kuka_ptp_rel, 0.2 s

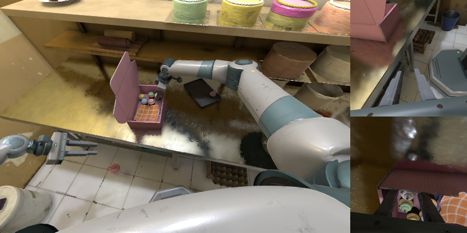R joints 76 18 -94 69 80 -56 -17, 757 -24 33, 21 28 -93, -93 36 -10, 50. L joints 32 78 -63 109 -61 45 -80, 445 335 38, 10 -70 -70, -99 -14 0, 33. Torso joints 767. Base. Head -12 54. Camera 127 -12 661, 57 -12 -81, -20 -98 0

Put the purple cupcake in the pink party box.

R: PTP_REL {A1 0.47, A2 0.20, A3 0.18, A4 0.57, A5 0.12, A6 -0.50, A7 0.30}
